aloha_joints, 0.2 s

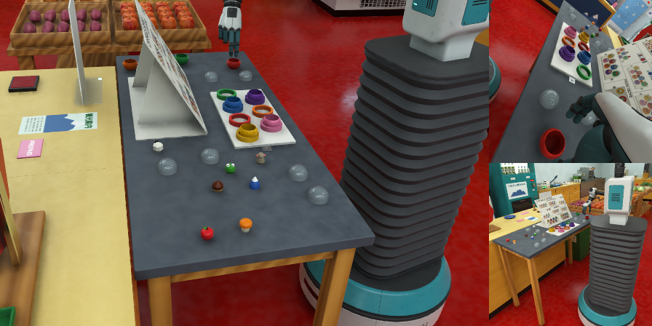R joints 10 68 83 101 -82 -70, 399 -508 894, 0 0 -100, 47 88 0, 62, tips 15 9 124, 24 85 125, 6 85 125, -10 40 66, -21 40 59. Torso joints 341. Base. Camera 1105 940 1463, -40 -74 -55, -90 44 5
[0.179, 1.182, 1.444, 1.765, -1.423, -1.223, 0.64, 0.015, 0.009, 0.124, 0.024, 0.085, 0.125, 0.006, 0.085, 0.125, -0.010, 0.040, 0.066, -0.021, 0.040, 0.059, 0.341, 0.000, 0.000, 0.000]

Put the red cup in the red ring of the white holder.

[0.184, 1.178, 1.441, 1.758, -1.428, -1.222, 0.65, 0.015, 0.008, 0.124, 0.024, 0.085, 0.125, 0.006, 0.085, 0.125, -0.010, 0.040, 0.066, -0.021, 0.040, 0.059, 0.341, 0.000, 0.000, 0.000]
